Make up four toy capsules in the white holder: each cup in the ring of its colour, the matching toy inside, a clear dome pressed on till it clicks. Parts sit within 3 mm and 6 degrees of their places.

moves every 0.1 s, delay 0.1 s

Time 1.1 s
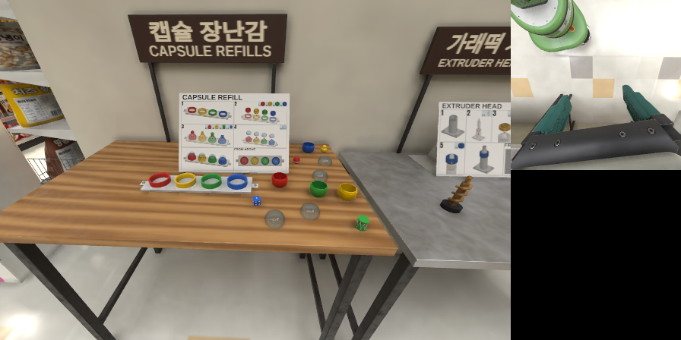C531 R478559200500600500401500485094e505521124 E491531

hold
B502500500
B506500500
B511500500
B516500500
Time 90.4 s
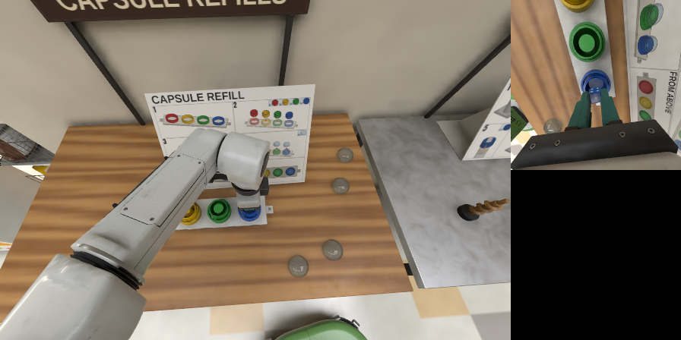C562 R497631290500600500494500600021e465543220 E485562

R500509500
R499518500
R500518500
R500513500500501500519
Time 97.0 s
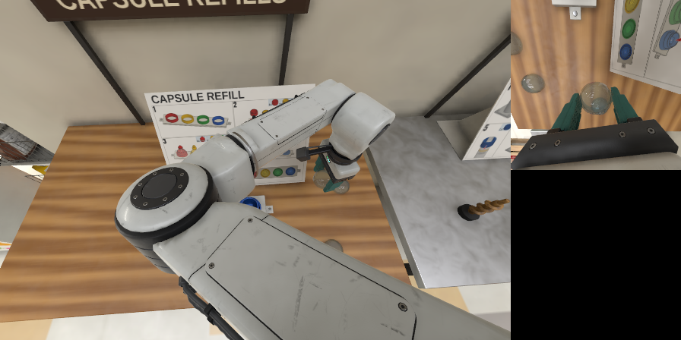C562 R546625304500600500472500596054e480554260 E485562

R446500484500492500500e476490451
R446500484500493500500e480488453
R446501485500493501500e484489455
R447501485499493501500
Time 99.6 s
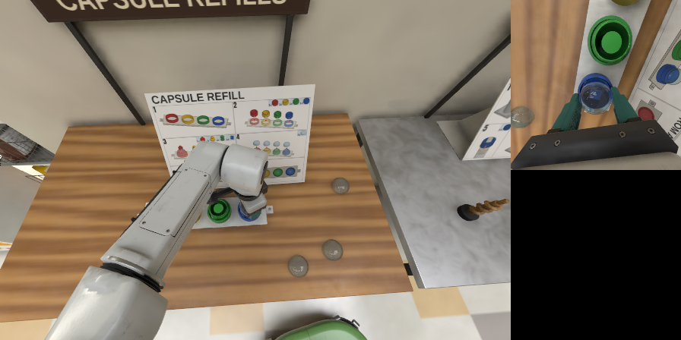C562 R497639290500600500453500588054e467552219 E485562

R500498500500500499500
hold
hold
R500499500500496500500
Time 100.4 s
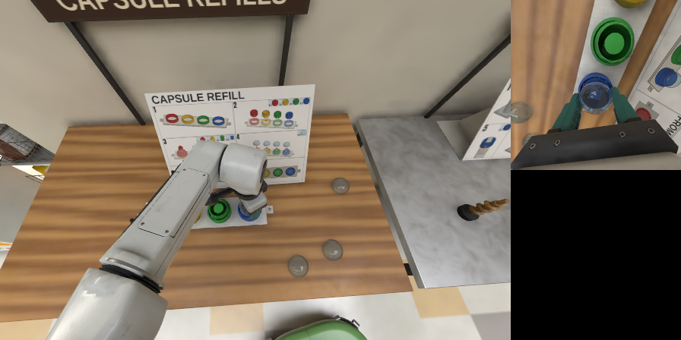C562 R497639290500600500448500585054e467553218 E485562

R501501500
hold
hold
hold
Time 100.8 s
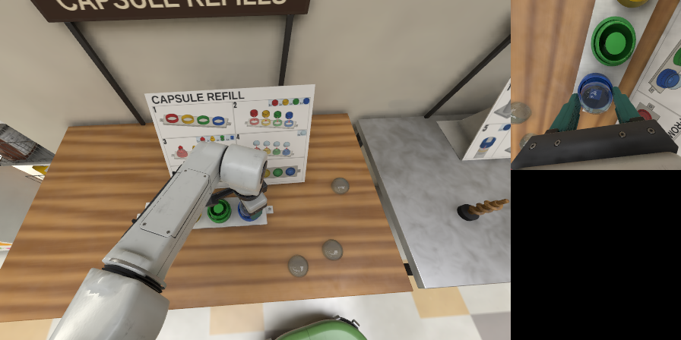C562 R497640290500600500447500585063e467553218 E485562

hold
hold
R502489500
R506479501500500500503
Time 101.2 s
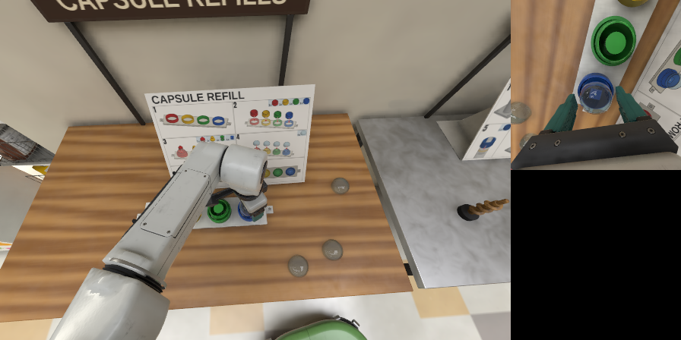C562 R498639290500600500447500585070e467553218 E485562

R518473505
R531473509
R541480511e502496530
R546489512
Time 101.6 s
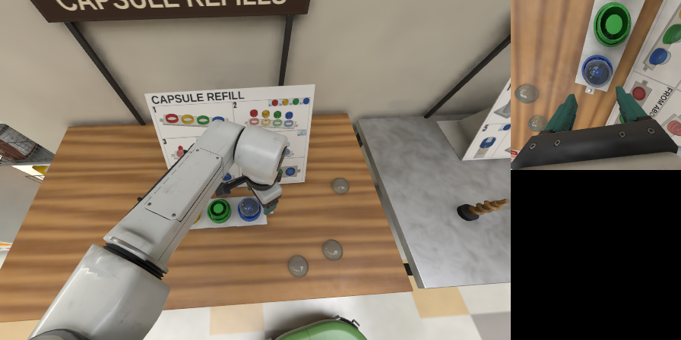C562 R507628293500600500447500585073e466550222 E485562

R549496513
R550498514
R549499514
R549500513
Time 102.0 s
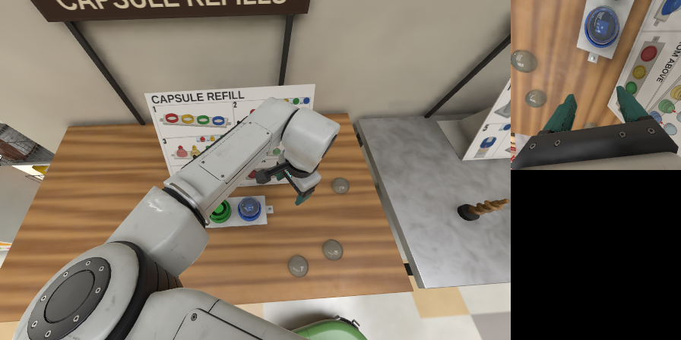C562 R528626299500600500447500585073e470552238 E485562

R549500513e521510542
R549500513e525509543
R549501514e528510541
R549503513e531512539
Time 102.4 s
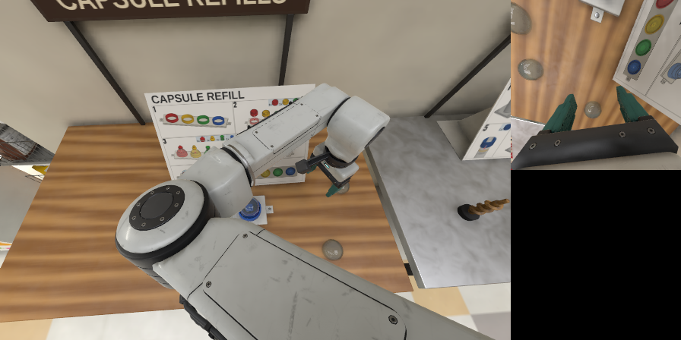C562 R550626304500600500447500585073e480557257 E485562

R546509512e532513534
R542515511e531514528
R529519508
R515519504
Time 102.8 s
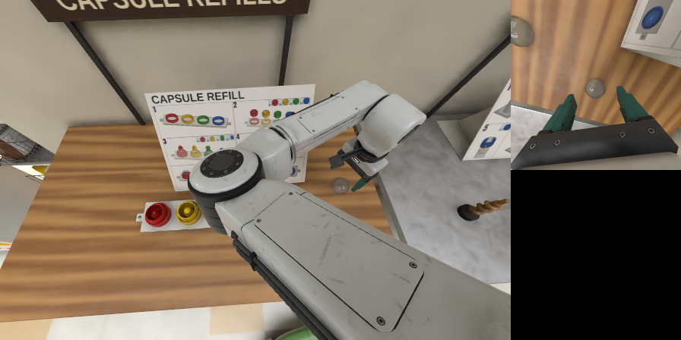C562 R568631309500600499447501585073e493563272 E485562

R504511501
R501504500
R500500500
hold
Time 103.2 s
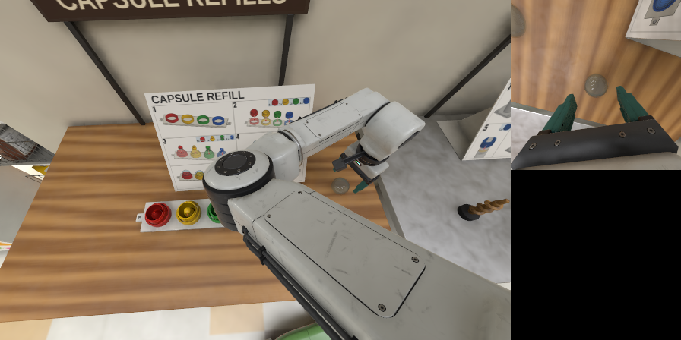C562 R571636310500600500447500585073e497566273 E485562

R500500500
R500506500
R500514500
R500522500
R499526500
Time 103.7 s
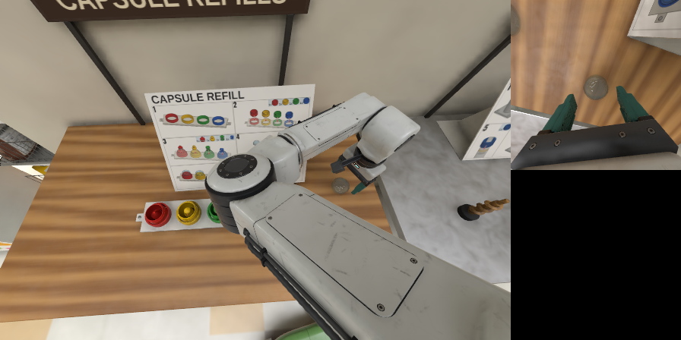C562 R571640310500600500447500585073e498567273 E485562

R500523500
R500516500501500500470
R500509499
R500504500
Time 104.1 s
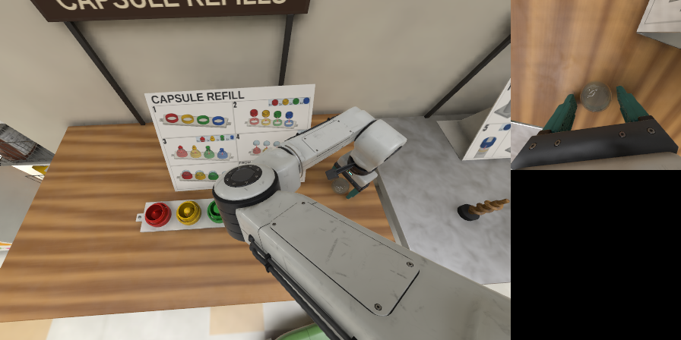C562 R571649310500600500447500585073e499572271 E485562

hold
hold
hold
hold
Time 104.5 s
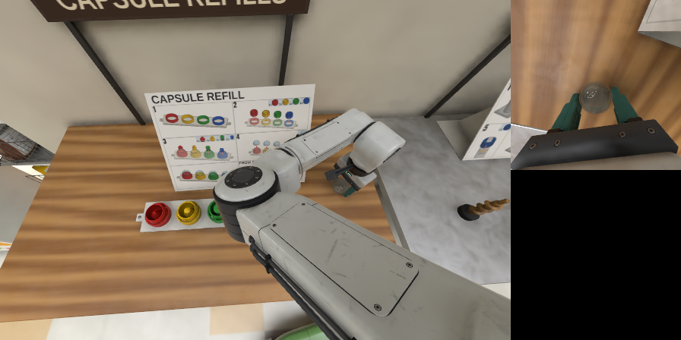C562 R571649310500600500447500585055e500572271 E485562

hold
R499488500
R497475499
R491462498e487479503
R484456496
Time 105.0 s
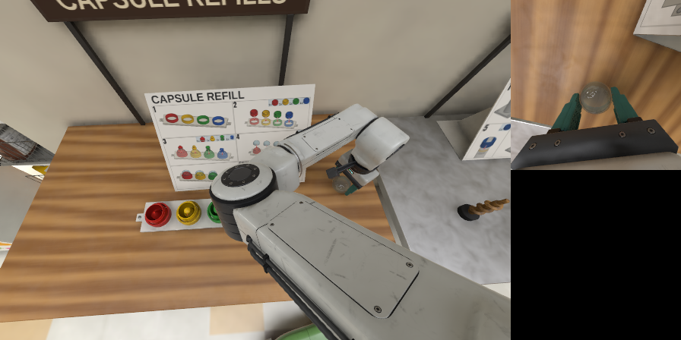C562 R570644310500600501447500585054e498570271 E485562

R472459494
R462469491499500500500
R454481489
R450492489
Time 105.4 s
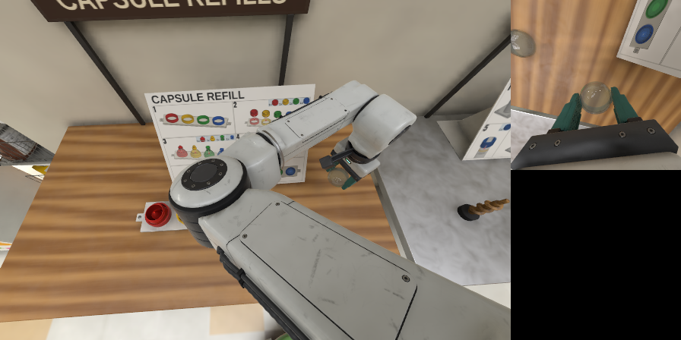C562 R559627307500600501447500585054e487560266 E485562

R448498488e471486460
R447500488e474485459
R447500488e478486458
R448500488
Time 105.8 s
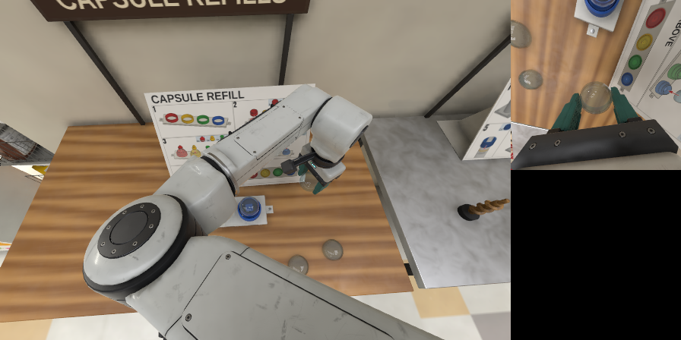C562 R536625303501600500447500585054e475554249 E485562

R448500488
R448500488
R447499488
R447500488e492488466
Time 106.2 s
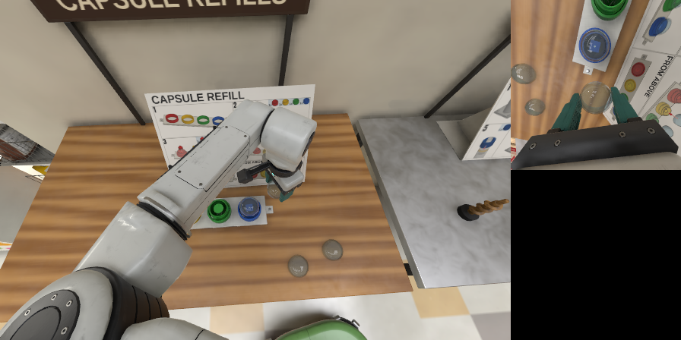C562 R514626298501600500447500585054e468550231 E485562

R448501487e494488469
R448502488
R449505488
R452510489
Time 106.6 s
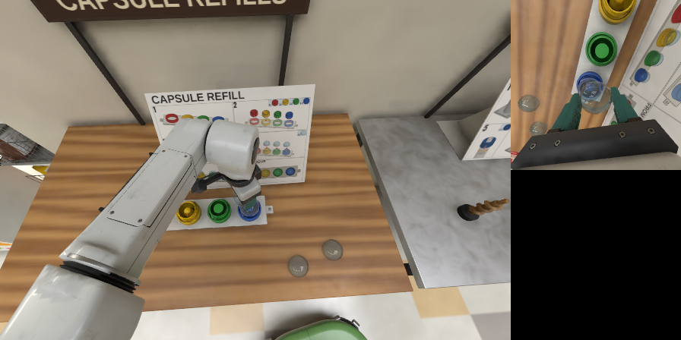C562 R491626292501600500447500585054e465545217 E485562

R466515492
R481517496500500501500
R492511498
hold
